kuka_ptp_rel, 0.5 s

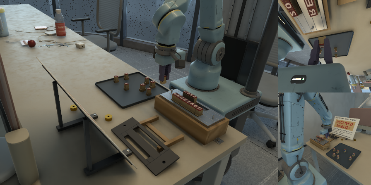R joints -4 13 12 122 -18 53 95, 429 95 877, -1 0 -100, 100 -1 -1, 13. Torso joints 370. Camera 930 608 1211, -54 -69 -49, -80 59 5

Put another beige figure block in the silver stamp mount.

PTP_REL {A1 -10.62, A2 1.24, A3 6.64, A4 -0.97, A5 -2.46, A6 0.19, A7 18.65}
GRIP(7.1)
